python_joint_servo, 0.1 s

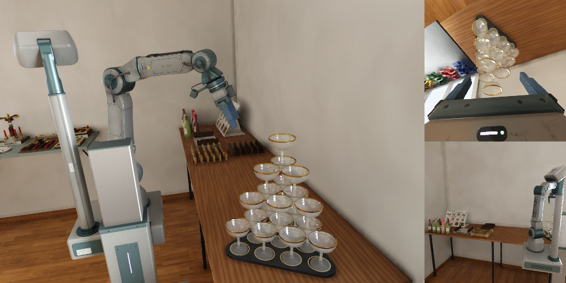R joints 60 1 -60 87 6 69 -12, -164 -422 491, -14 -39 -91, 94 -34 0, 110. Torso joints 510. Base. Camera -1075 -176 729, 93 -17 -31, -20 -98 -6
arm.servo_j([1.047, 0.012, -1.055, 1.518, 0.096, 1.201, -0.202])
arm.gripper.move(0.110)
torso.move(0.510)
base.move(0.000, 0.000, 0.000)

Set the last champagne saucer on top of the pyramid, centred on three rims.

arm.servo_j([1.037, -0.011, -1.044, 1.527, 0.066, 1.207, -0.178])
